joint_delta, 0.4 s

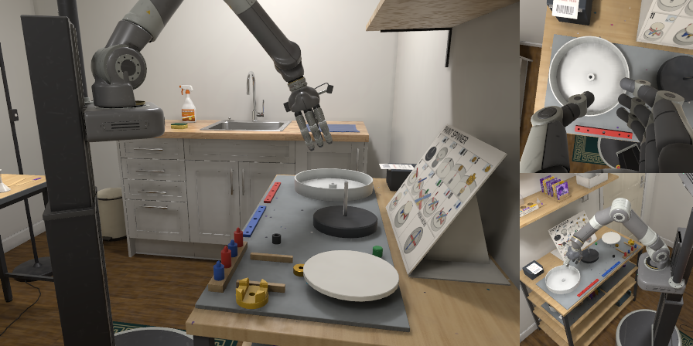R joints -21 33 -26 112 7 21 101, 662 -64 198, 33 -17 -93, -46 -89 0, 42, tips 0 -33 176, 30 31 178, 0 31 178, -30 31 178. Torso joints 894. Base. Camera 33 -1181 416, 34 91 -25, 93 -36 -2

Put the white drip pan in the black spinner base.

R526544522446501552481501t500500500i500500500m500500500r500500500 B500500500
